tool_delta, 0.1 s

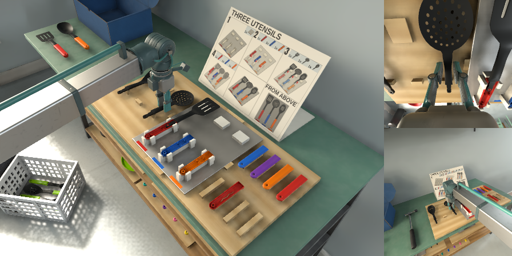R -96 733 837, 0 100 0, 63 0 -77, 23. Base. Camera 776, 0 71 70, 100 0 0

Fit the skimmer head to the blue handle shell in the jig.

R500500489500500500477 B500500500
